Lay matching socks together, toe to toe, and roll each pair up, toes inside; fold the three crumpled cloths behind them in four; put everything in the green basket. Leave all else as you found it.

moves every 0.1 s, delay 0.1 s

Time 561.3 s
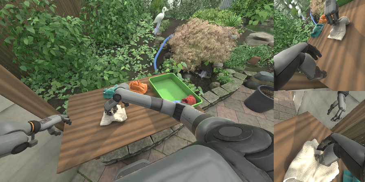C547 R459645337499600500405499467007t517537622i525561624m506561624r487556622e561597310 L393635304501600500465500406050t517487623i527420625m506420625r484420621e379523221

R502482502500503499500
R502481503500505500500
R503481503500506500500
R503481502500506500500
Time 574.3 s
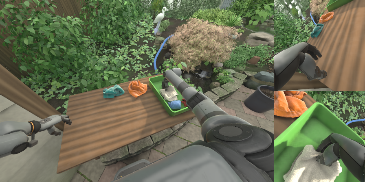C547 R573658407509594468473533591007t513535623i524558624m506560625r487555621e578585314 L393635304501600500465500406050t517487623i527420625m506420625r484420621e379523221

R499501502502500501500t504495500i501505500m500504499r499508500
R500501502502500501500t504498500i500502500m500501499r499506500
R499501502503500501500t504492501i501507500m500506500r499509500
R500501501503500501500t503496500i500504500m500503500r500503500
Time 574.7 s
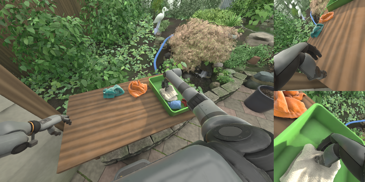C547 R573658408508595471473530591014t516532623i525562625m506562624r486562621e579586313 L393635304501600500465500406050t517487623i527420625m506420625r484420621e379523221

R500500501503500501500t502491500i501509500m500506500r499507500
R500501501504500501500t501495500i500502500m500501500r500501500
R500501501505500501500t501491500i500504500m500505500r500505500
R500500501505501501500t500494500i500501500m500503500
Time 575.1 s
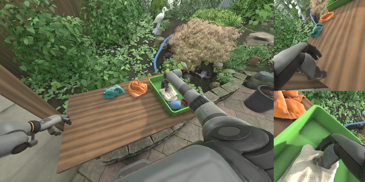C547 R573658409507597476472525593027t518524623i525569625m506567624r486567621e581588311 L393635304501600500465500406050t517487623i527420625m506420625r484420621e379523221

R500501501505501501500t500492500i500504500m500505500r500505500
R500501502506500502500
R500501501506500502500t499494500i500504500m500504500r500504500
R500501501506500502500i500503500m500504500r500504500
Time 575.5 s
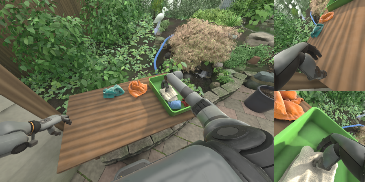C547 R573658410505599485473516595039t518517623i526572625m506572624r485572621e583590308 L393635304501600500465500406050t517487623i527420625m506420625r484420621e379523221

R500501501506500502500t499496500i500503500m500504500r500504500
R500502500506500502500t499497500i500503500m500503500
R500501500506500502500
R500501499506500502500i500502500m500501500r500502500
